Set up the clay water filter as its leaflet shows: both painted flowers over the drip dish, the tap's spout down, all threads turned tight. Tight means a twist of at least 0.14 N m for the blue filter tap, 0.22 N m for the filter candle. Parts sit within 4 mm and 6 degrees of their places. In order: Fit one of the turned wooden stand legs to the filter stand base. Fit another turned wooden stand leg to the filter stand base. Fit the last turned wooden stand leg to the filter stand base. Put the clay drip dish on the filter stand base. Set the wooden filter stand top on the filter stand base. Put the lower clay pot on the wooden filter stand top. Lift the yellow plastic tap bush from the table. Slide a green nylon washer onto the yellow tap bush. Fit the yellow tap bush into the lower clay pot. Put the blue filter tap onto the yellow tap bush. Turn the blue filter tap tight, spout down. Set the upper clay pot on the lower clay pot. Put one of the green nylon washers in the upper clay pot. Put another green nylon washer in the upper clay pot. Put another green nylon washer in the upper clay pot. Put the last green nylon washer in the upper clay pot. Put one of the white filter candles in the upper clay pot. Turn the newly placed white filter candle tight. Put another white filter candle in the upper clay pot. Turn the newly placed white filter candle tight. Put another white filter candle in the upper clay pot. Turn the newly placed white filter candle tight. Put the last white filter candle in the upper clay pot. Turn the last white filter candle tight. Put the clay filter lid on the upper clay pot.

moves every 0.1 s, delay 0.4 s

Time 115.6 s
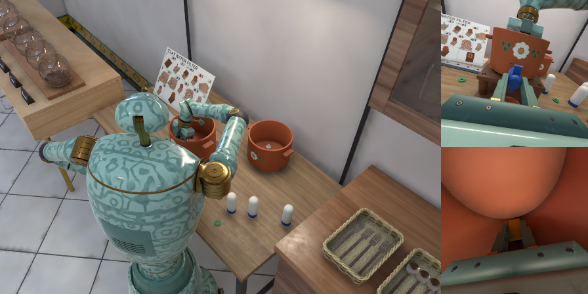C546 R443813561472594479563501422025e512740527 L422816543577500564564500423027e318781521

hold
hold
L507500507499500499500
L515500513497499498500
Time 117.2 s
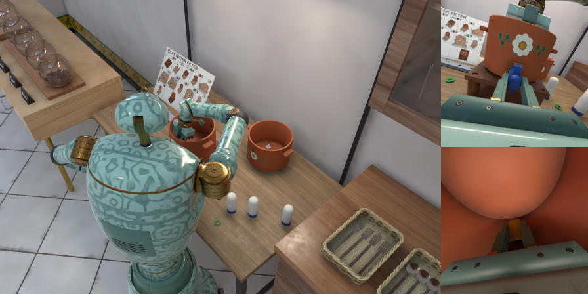C546 R443813561473594479563501422025e512740527 L431818549577500564564507423027e324786525

L501500500540500533500
L501500500540501534500
L501500500540501534500
L501500500540501534500
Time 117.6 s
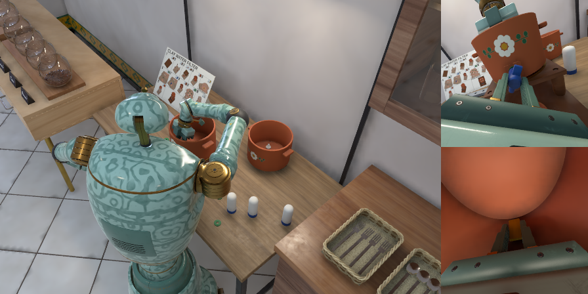C546 R443813561473594479563501422025e512740527 L431818549576499564545572447027e326785528

L501500500540501533500e506494511
L501500500540501533500
L501500500537500531500
L501501500524500520500
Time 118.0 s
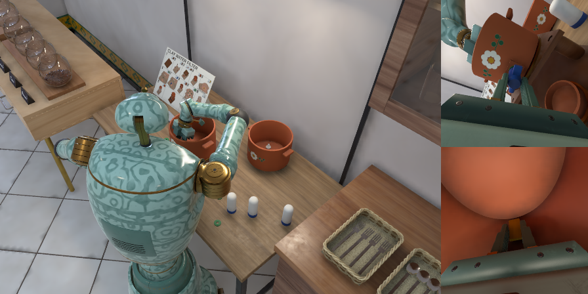C546 R443813561472594479563501422025e512740527 L431818549577499564501600500027e327783531

L501500500509500509500
hold
hold
R499499499500500500511 L501501500500501501540
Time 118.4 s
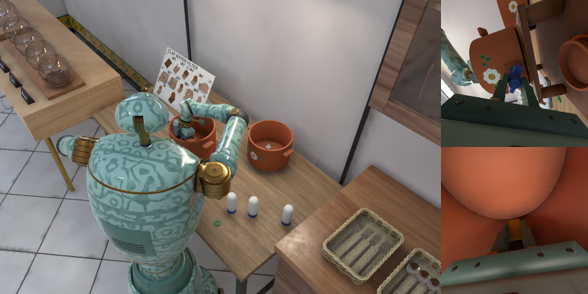C546 R443813561473594479563501422025e512740527 L431818550577499564463581545027e329782534

L501501500500500501540
L500500500500500500539
hold
hold
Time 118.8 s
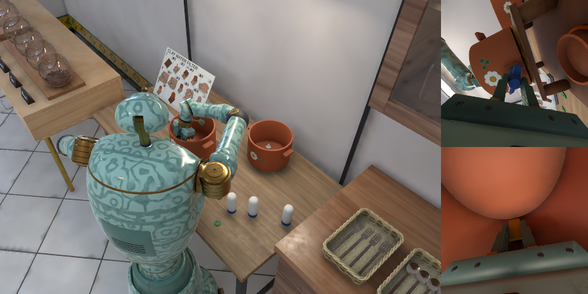C546 R443813561473594479563501422036e512740527 L431818550577499564462580547039e329782534

hold
hold
hold
L500500500498500499500
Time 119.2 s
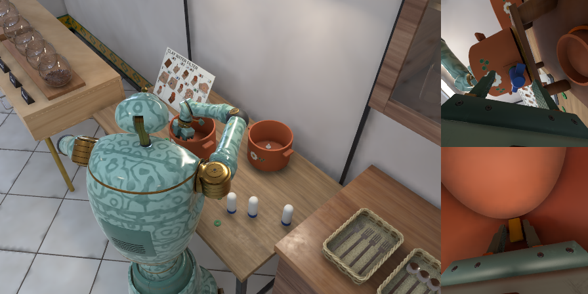C546 R443813561473594479563501422036e512740527 L431818550577499564462580547078e329782534

R504496503 L500500500484500488500
R508491507 L500499499468500474500
R509480507 L500499499459500467500e496503493
R508469505 L500499499457500465500
R505462504 L500499499457500465500
R504460503 L499500499457500465500
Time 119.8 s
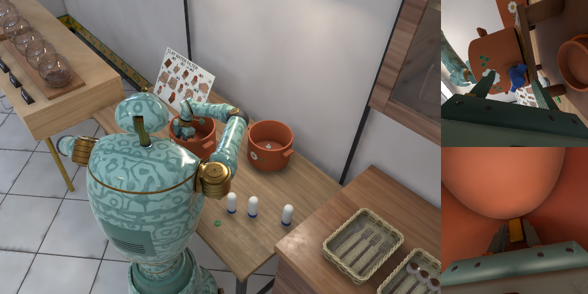C546 R445811562473594479563501422036e512739527 L431818550577500564478594527078e328782533

R503458502 L499500500457500465500e496503493
R503459502 L500500500457500466500
R503463502 L500499499458500466500
R503469502 L500499499458500466500
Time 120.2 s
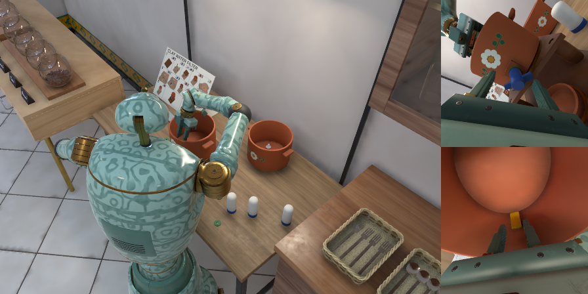C546 R447796564473594479563501422036e514731526 L431818550577500564529589465078e326784529

R501481501 L500499499457500465500e498504494
R500493500 L500499499457500465500
R500499499 L500500500457500465500
L500500500457500466500
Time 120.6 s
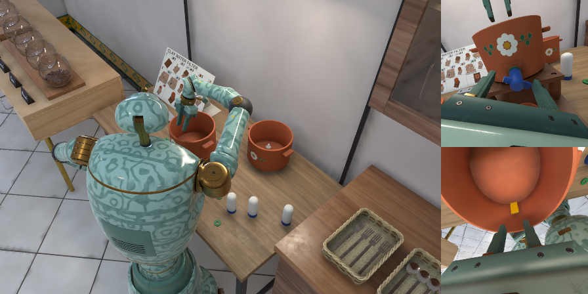C546 R449781565472594479563501423036e514722524 L431818550577500564561529426078e325785525

L500499499457500466500e499503494
L500499499458499467500
L500500500473499478500
L500500499489500491500
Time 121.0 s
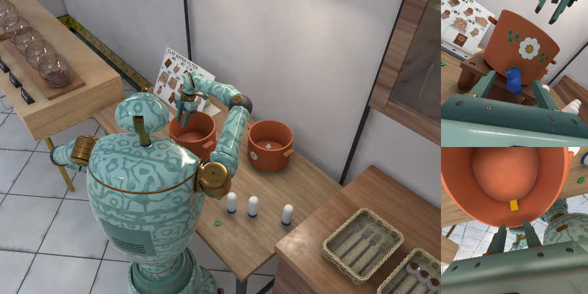C546 R449779565473594479563501423036e514721524 L431818550577500563555451433078e324787522

hold
hold
L500499500500500500460
L500499500500500500460
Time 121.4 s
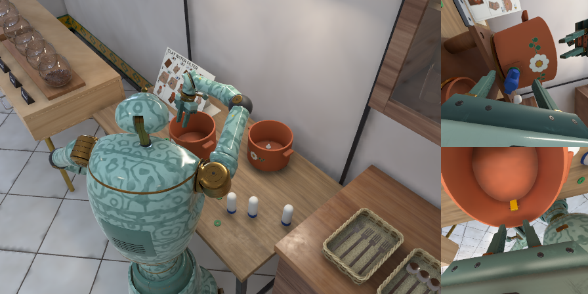C546 R449779565473594479563501423036e514721524 L431818549577500564533414461078e323788521

L500500500501500500467
hold
L500500500500500500495
hold
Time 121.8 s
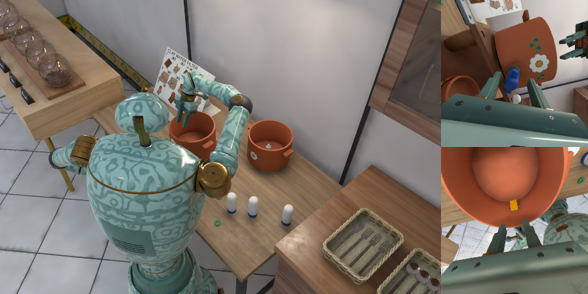C546 R449779565473594479563501423036e514721524 L431818549577500564533414461038e323788521

hold
hold
L500500500502500502500
L500500500516500513500
L500500500532499527500
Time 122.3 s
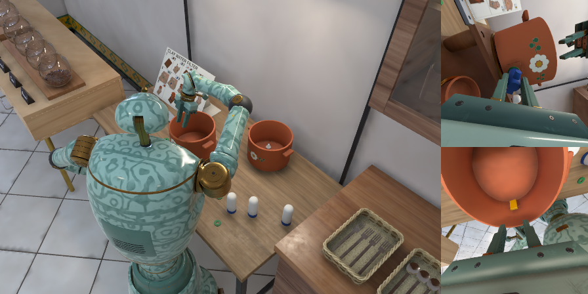C546 R449779565473594479563501423036e514721524 L431818550577500564532414460026e323788521

L500500500542499534500e503496509
L500500500543500535500
R500500500 L500500500543500535500
L500500500543500536500
L500500500544500536500e504495509
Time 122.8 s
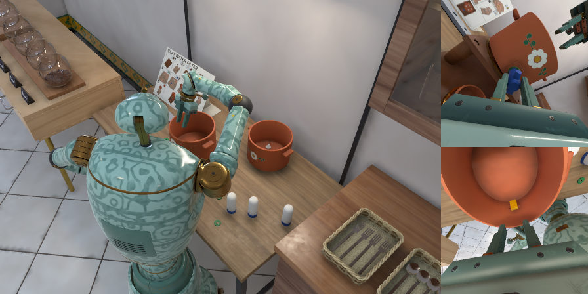C546 R449779565473594479563501423036e514721524 L431818549577500564552441438026e324787522

L500500500544500536500
L500500500544500536500
L500501500542500535500
L500501500543500535500e504496510
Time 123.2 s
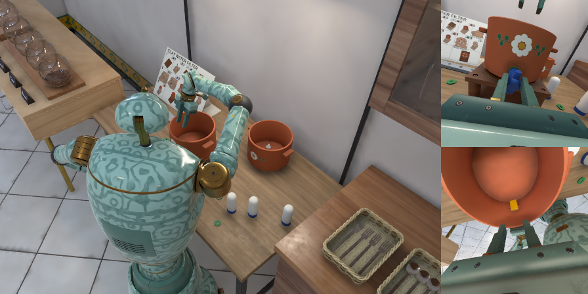C546 R449779565473594479563501423036e514721524 L431818550577500564563519425026e325785526

L500501500543500536500
L500500500543500536500
L500500500543500536500
L500501500543500536500e506494511
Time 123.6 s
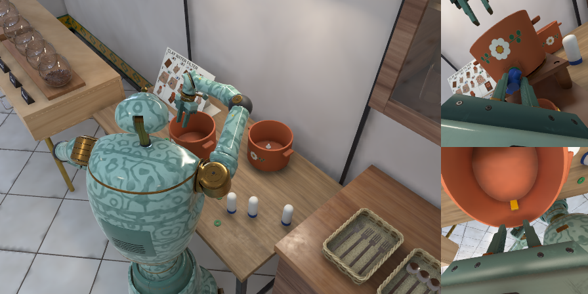C546 R449779565473594479563501423036e514721524 L431818550577499564535585460026e327784529

L500501500541500534500
L500501500527500524500
L500501500511500510500
hold
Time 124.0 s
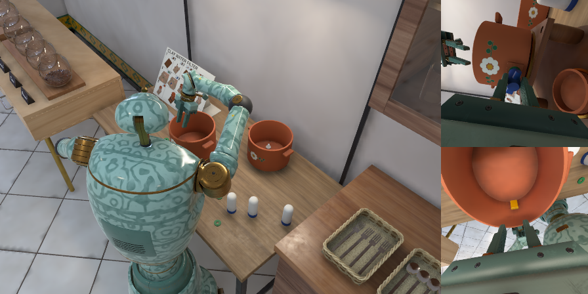C546 R449779565473594479563501423036e514721524 L431818550577499564484597520026e329782533

hold
L500500500498500501540
L500500500498500501540
L500500500499499500539
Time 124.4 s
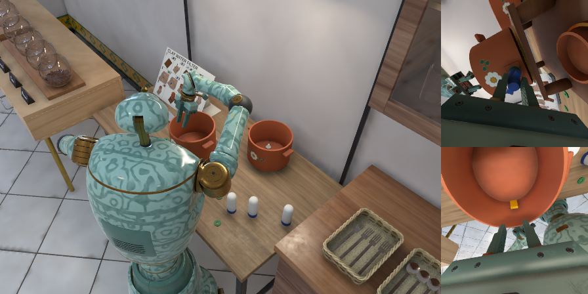C546 R449779565473594479563501423036e514721524 L431818550577499564461577550026e330781535

hold
L500499499500500500500
hold
hold
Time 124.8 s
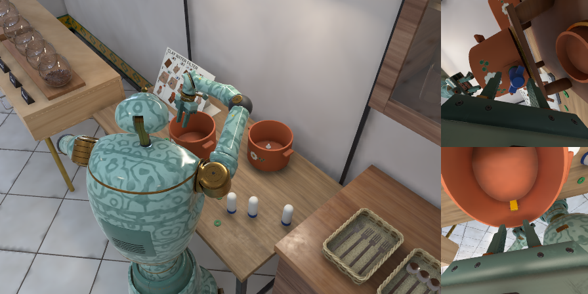C546 R449779565473594479563501423036e514721524 L431818550577500564460578549066e330781535

hold
hold
hold
L500500500498500498500
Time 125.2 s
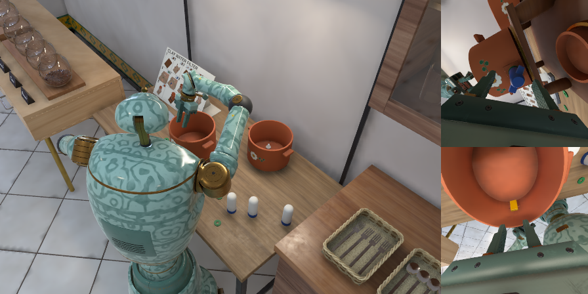C546 R449779565473594479563501423036e514721524 L431818550577500564460578549077e330781535

L500500500484500487500
L500500499467500473500
L500499499458500466500
L500499499456500465500e496503493
L500499500456500465500
L500500500456500464500
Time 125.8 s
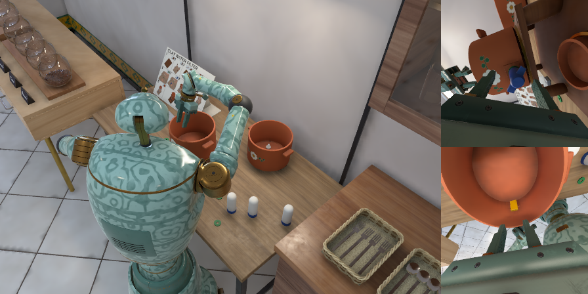C546 R449779565473594479563501423036e514721524 L431818550577500564477593528077e329782533

L500500499456500464500
L500500499456500464500e497504493
L500499500457500465500
L500499500456500464500
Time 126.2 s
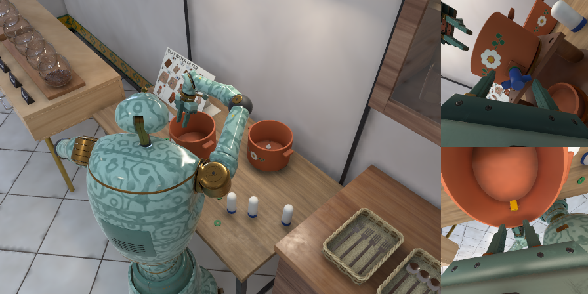C546 R449779565473594479563501423036e514721524 L431818550577500564528590466077e327784529

L500499499456500465500
L500500499456500465500e498503494
L500500500456500465500
L500499500456499465500
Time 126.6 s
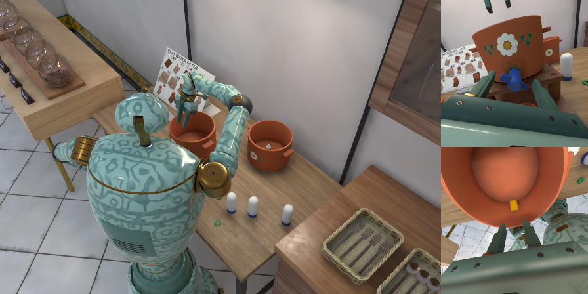C546 R449779565473594479563501423036e514721524 L431818550577500564561528426077e325785526

L500499499456499464500
L500499499456500464500e498503494
L500500499456500464500
L500500500456500465500
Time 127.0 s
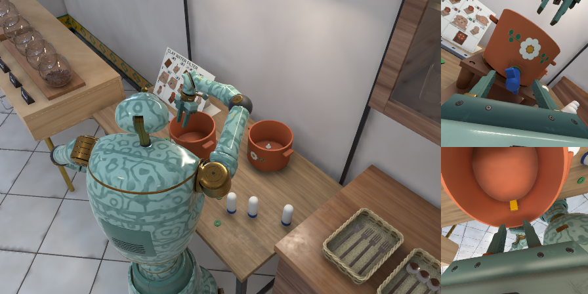C546 R449779565473594479563501423036e514721524 L431818550577500564555448434077e324787522

L500500500456500465500
L499499499456500464500e498502494
L500499499456500464500
L500499500456500465500
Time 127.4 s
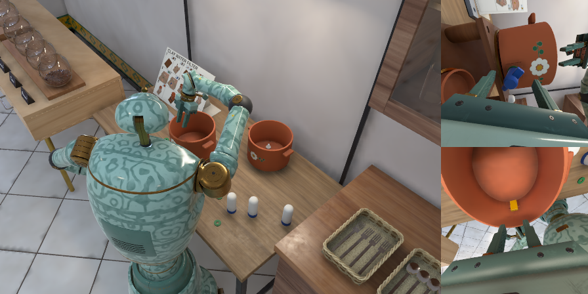C546 R449779565473594479563501423036e514721524 L431818550577500564512402486077e323789519

L500500500456500464500
L500500499456500464500e499502494
L500500499456500464500
L500500500456501465500
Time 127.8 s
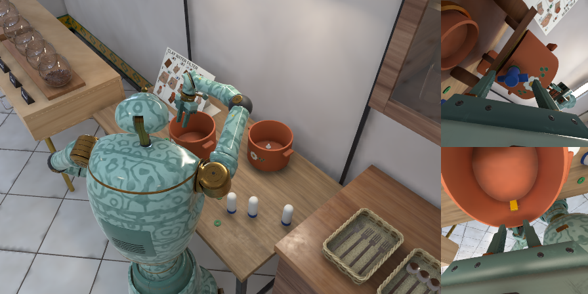C546 R449779565473594479563501423036e514721524 L431818550577500564462420546077e322790516

L500500500455501464500
L499499499458500466500e499502495
L500499499472500478500
L500500500489500491500
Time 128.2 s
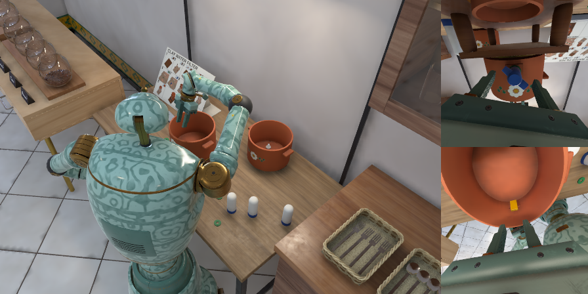C546 R449779565473594479563501423036e514721524 L431818550577500564436491577077e322791513

hold
hold
L500499499500500500460
L500499499500500500460
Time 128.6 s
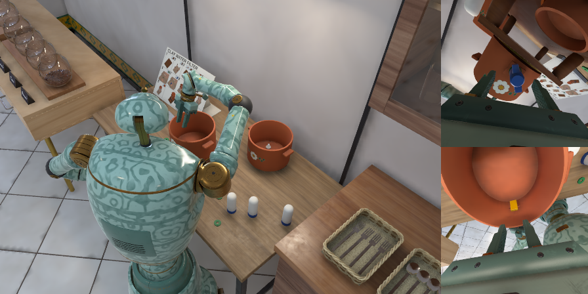C546 R449779565473594479563501423036e514721524 L431818550577500564442543570077e322792511

L500499500500500501460
L500500500500500501479
hold
hold
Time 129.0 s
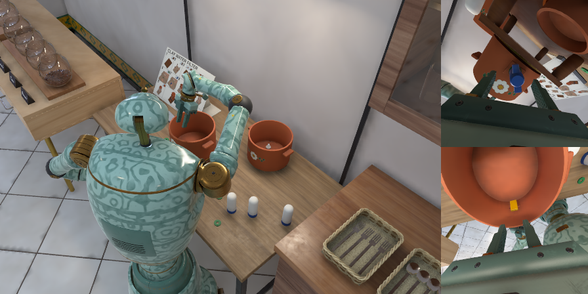C546 R449779565473594479563501423036e514721524 L431818550577500564442543570044e322792511

hold
L500500500500500500494
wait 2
L500500500502500502500
L500500500516500513500
L500500500533500526500
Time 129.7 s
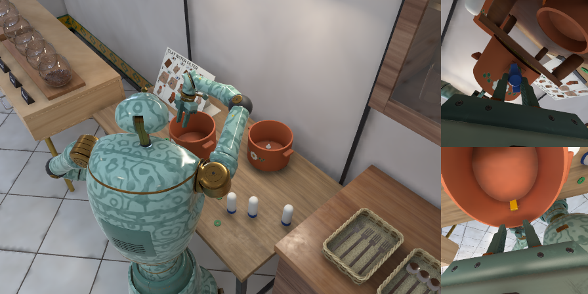C546 R449779565473594479563501423036e514721524 L431818550577500564442542570027e322792511

L500500500542500534500
L500500500544499536500e501497508
L500500500544499535500
L500500500544500536500
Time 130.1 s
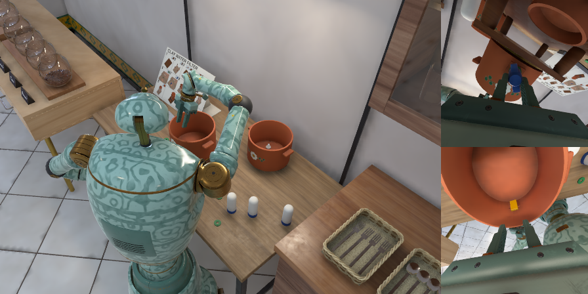C546 R449779565473594479563501423036e514721524 L431818550577500564437514576027e322791512

L500500500544500536500
L500500500544500535500e502496509
L500500500545500536500
L500500500544500536500
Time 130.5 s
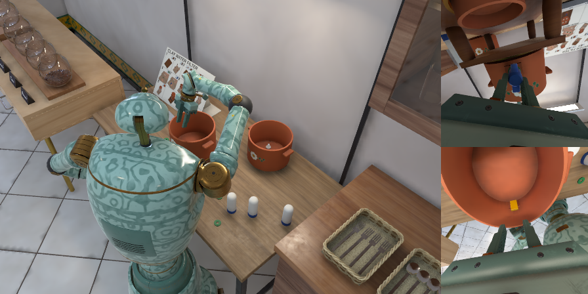C546 R449779565473594479563501423036e514721524 L431818550577500564451436559027e322790515

L501500500544500536500
L501500500543500535500
L501500500543500535500e503496510
L500500500544500536500
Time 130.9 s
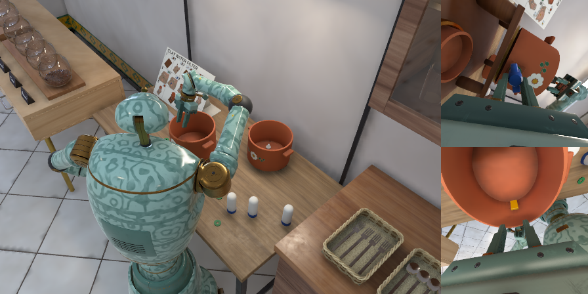C546 R449779565473594479563501423036e514721524 L431818550577500564497400503027e323789518

L500500500544500536500
L501500500544500536500
L501501500543500536500e503496510
L501501500543500536500
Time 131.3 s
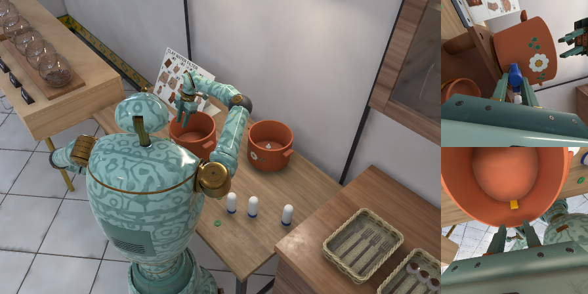C546 R449779565473594479563501423036e514721524 L431818550577499564545429445027e324787522

L500500500543500536500
L500500500544500536500
L501500500544500537500e504495510
L501500500544500537500
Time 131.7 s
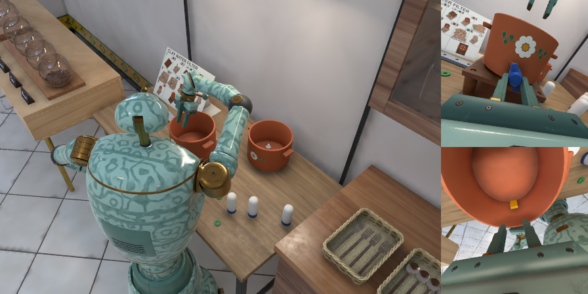C546 R449779565473594479563501423036e514721524 L431818550577499564564504423027e325786525

L501500500543500536500
L501501500544500536500
L501501500544500536500e506495511
L501501500544500537500
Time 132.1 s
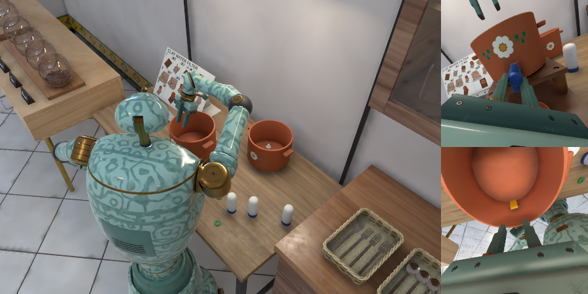C546 R449779565473594479563501423036e514721524 L431818550577500564541577451027e326784528

L501501500543500537500
L501501500541500535500
L501501500527500523500
L500502500510500510500
